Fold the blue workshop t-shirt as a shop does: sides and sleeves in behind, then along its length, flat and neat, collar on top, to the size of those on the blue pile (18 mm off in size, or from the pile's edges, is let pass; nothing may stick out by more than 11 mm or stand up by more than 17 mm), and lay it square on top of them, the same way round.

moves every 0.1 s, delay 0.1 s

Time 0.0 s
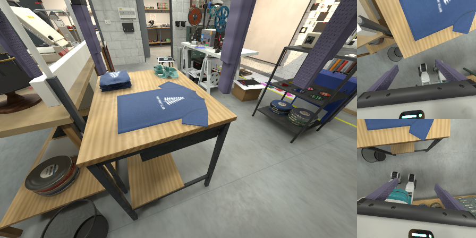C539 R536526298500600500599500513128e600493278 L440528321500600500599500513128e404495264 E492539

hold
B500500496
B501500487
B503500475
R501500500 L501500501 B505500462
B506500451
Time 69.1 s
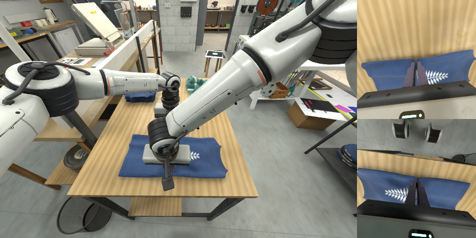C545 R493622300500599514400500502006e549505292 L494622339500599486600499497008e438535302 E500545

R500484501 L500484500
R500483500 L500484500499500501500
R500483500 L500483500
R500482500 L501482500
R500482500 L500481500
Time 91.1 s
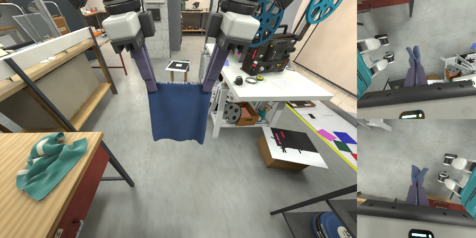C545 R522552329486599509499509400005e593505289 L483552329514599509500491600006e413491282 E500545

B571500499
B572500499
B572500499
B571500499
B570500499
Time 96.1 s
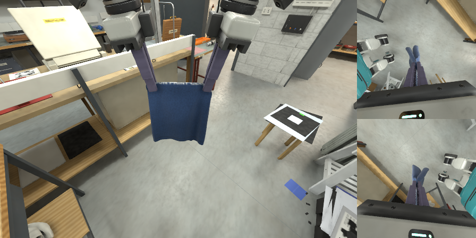C545 R522552329486599509499509400005e593505285 L483552330514599509500491600006e413491278 E500545

hold
hold
hold
hold
hold
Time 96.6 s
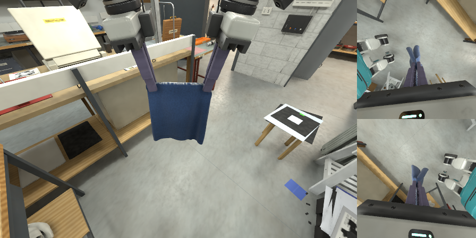C545 R522552329486599509499509400005e593505285 L483552330514599509500491600006e413491278 E500545

hold
hold
hold
hold
hold
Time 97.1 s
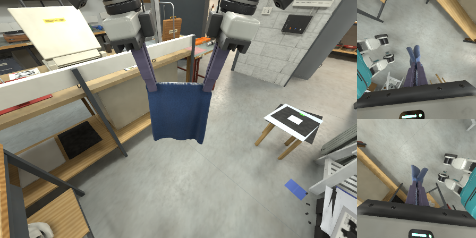C545 R522552329486599509499509400005e593505285 L483552330514599509500491600006e413491278 E500545

hold
B502500500
B509500500
B519500500
B528500500
B535500500
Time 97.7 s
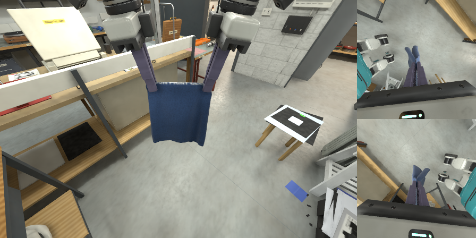C545 R522552329486599509499509400005e593505288 L483552330514599510500490600006e413491280 E500545

B542500500
B549500500
B555500500
B560500500
B563500500
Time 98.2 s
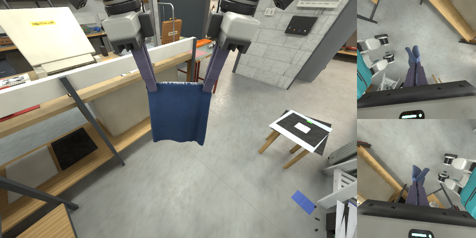C545 R522552329486599509499509400005e593505289 L483552330514599509500491600006e413491282 E500545

B566500500
B568500500
B568500500
B567500500
B565500500
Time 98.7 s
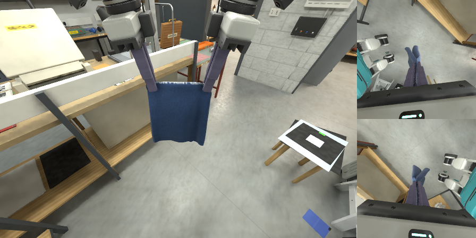C545 R522552329486599509499509400005e593505289 L483552329514599509500491600006e413491282 E500545

B562500500
B558500501
B553500501
B547500500
B540500500
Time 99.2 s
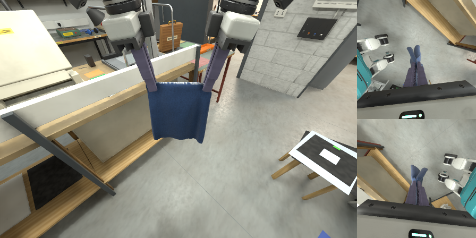C545 R522552329486599508499508400005e593505287 L483552329514599509500491600006e414491280 E500545

B532500500
B524500500
B516500500
B508500500
B502500503
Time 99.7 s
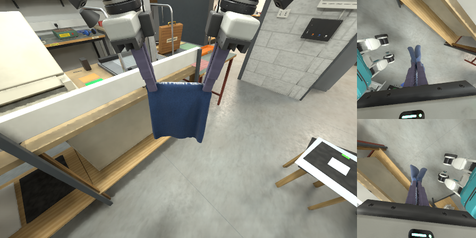C545 R522552329486599508499508400005e593505285 L483552329514599509500491600006e414491278 E500545

B501500510
B502500519
B504500527
R499500501 B505500536
R499500500 L499500500 B506500544
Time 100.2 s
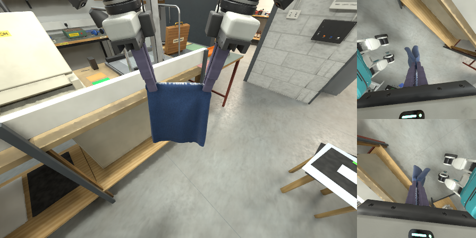C545 R522552329486599509499509400005e592505287 L483552330514599509500491600006e412491277 E500545

B507501551
R499500500 L499500500 B508501558
L499500500 B508500564
B509500568
B509501572
